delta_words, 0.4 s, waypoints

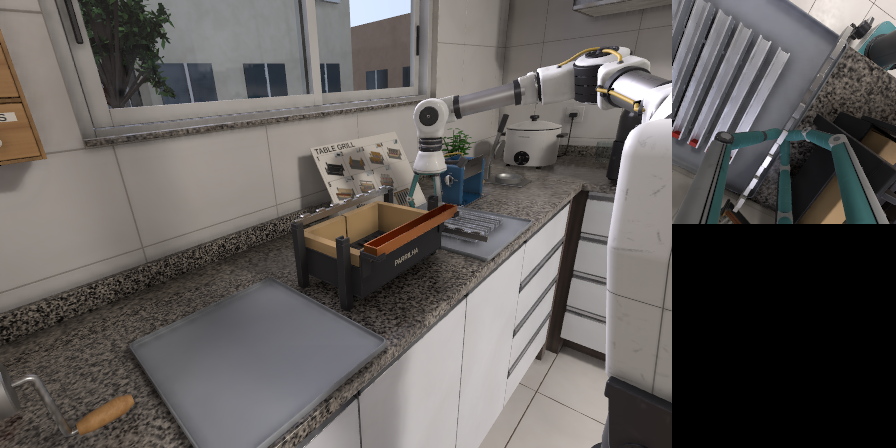R 236 360 916, 0 100 0, -71 0 -70, 3, tips 0 -11 199, 4 5 197, -4 4 198. Base. Camera 421, -2 35 94, 100 7 0

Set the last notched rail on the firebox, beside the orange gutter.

R left 9 up 154 near 13 ccw 13 open 12t500521492i487483492m512482492 B500500500
